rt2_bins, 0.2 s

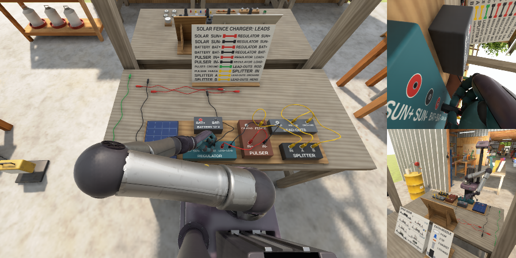R 297 49 917, -28 -77 -57, 94 -34 1, 1, tips 14 34 107, 19 56 108, 7 45 63, -10 43 56, -22 42 51. Base. Head 0 62. Camera 5 155 1642, 47 0 -88, 0 -100 0

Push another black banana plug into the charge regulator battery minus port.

0 128 128 131 128 128 128 255 124 112 138 125 144 138 128 128 128 128 128 128 128 128 128 128 128 128 128 128
